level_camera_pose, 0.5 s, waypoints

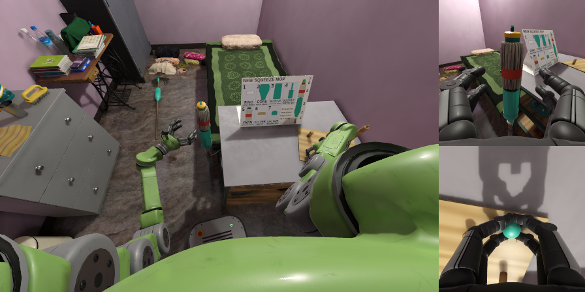R 538 779 388, 0 100 0, -100 0 2, 0, tips 19 -4 143, 18 6 143, -18 12 145, -18 -13 145. L -167 616 472, 59 11 80, 80 0 -60, 91, tips 18 54 146, 18 -54 147, -18 -54 147, -18 53 146. Base. Camera 1600, 0 86 51, 100 0 0
R635695347500600500400500502000t500500500i500500500m500500500r500500500 L458654368559511580580500440091t500500500i500500500m500500500r500500500 B500500500

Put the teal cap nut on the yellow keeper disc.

R634691347t499501500i500496499m500490496r500511496 L460654370559511580580500440092
